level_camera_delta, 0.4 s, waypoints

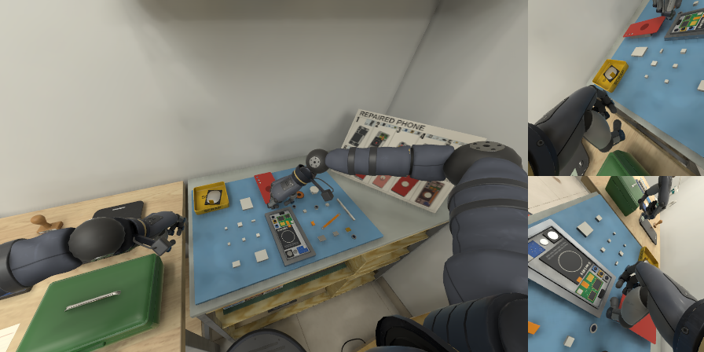R 62 520 399, -2 98 18, -95 4 -31, 10, tips 18 29 106, 18 64 108, 6 44 74, -10 40 66, -21 39 59. L -258 489 254, 0 100 0, -20 0 -98, 6, tips 18 -32 106, 18 -61 108, 7 -43 74, -10 -40 66, -21 -39 59. Base. Camera 1457, 0 68 73, 100 0 0

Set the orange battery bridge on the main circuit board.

R505497498494548504495t500503499i500496499m500500500r500500501l500500501 L500500500500500500501t500500500i500500500m500500500r500500500l500500500 B500500500
